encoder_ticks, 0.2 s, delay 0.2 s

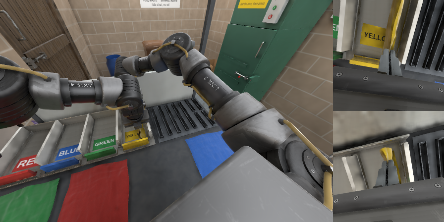R joints 108 8 -125 70 -60 8 -13, 702 -160 110, 34 -8 -94, -23 -97 0, 2. L joints 111 -16 -111 87 -64 1 1, 515 -115 110, 33 -8 -94, -23 -97 0, 2. Torso joints 719. Base. Head -32 43. Camera 121 -44 565, 62 -38 -68, -52 -85 0
3275,2135,623,2839,1366,2139,1906,2,3307,1862,782,3036,1317,2061,2062,2,719,0,0,2048,1689,2536

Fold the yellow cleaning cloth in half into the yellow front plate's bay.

3251,2103,620,2801,1374,2140,1903,0,3295,1887,758,3067,1339,2039,2065,0,719,0,0,2048,1690,2536
